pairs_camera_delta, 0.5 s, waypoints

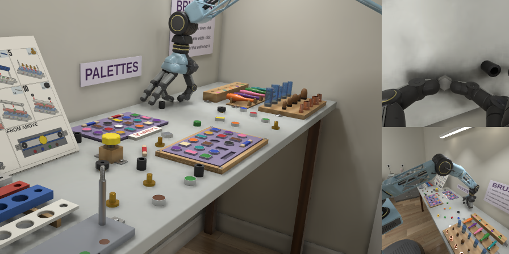R -57 -96 1593, -11 96 25, -82 5 -57, 16, tips 0 -22 158, 30 116 164, 0 18 160, -30 116 164. Camera 375, 6 -96 -29

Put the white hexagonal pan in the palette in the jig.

position x=+48 y=+15 z=-170 rotation rx=-0.3 ry=+1.8 rz=+0.4 grip=-2 thumb thumb_x=+0 thumb_y=+0 thumb_z=-1 index index_x=+0 index_y=+0 index_z=+0 middle middle_x=+0 middle_y=-1 middle_z=-1 ring ring_x=+0 ring_y=+0 ring_z=-1
